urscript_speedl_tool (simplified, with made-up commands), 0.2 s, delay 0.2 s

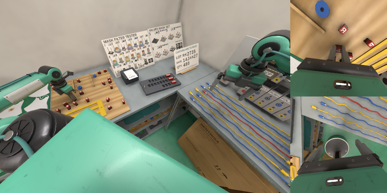R 374 336 294, 0 100 0, 87 0 -49, 110. L -507 533 422, 0 100 -1, 89 -1 -45, 19. Base. Head 29 51. Camera 568, 0 78 63, 100 0 0

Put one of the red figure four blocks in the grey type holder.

right: speedl(in_tool([0.000, 0.000, 0.000, 0.00, 0.00, 0.00]), a=5)
right: rq_move(0)
left: speedl(in_tool([0.012, 0.015, -0.107, -0.01, -0.01, 0.02]), a=5)
left: rq_move(255)
set_base([0.000, 0.000, 0.00])
set_head([0.00, 0.00])
